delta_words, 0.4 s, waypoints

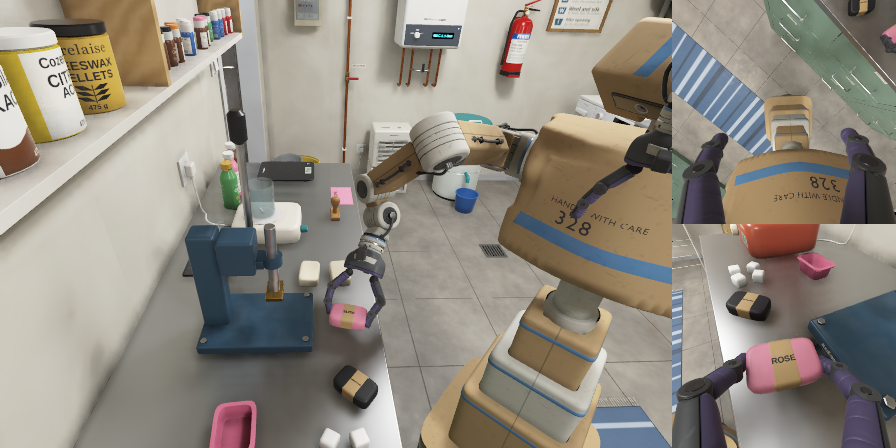R 44 613 573, -32 64 -70, -91 0 41, 71, tips 0 -45 146, 0 43 146. L 462 307 475, -2 100 -6, -73 2 68, 126, tips 0 75 146, 0 -74 147. Camera 663, 1 55 83, 100 -3 0

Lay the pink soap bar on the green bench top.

R right 2 down 34 near 2 tipaway 0 close 14t500514499i500480498 L left 1 away 1 tipaway 0t500500500i500500500
